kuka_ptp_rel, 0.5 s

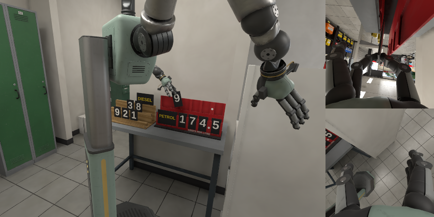R joints 16 141 -68 126 7 16 -158, 354 -562 383, 58 8 -81, 0 -100 -10, 126, tips 0 -75 145, 23 74 147, 0 74 147, -23 74 147. L joints 70 81 -89 118 -30 12 -21, 506 233 285, 37 -67 -64, 85 53 -7, 0, tips 0 8 144, 23 -81 144, 0 -7 146, -23 -88 140. Torso joints 892. Base. Camera -238 -831 529, 49 82 -28, 86 -50 4

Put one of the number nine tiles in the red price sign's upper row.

R: PTP_REL {A1 0.11, A2 0.21, A3 -0.08, A4 0.06, A5 0.04, A6 0.17, A7 0.02}
L: PTP_REL {A1 6.73, A2 -15.85, A3 -0.37, A4 -6.45, A5 -0.39, A6 -5.42, A7 8.61}
L: SET_index({index_x 0.0, index_y 2.8, index_z 1.1})
SET_torso({t1 -1.1})
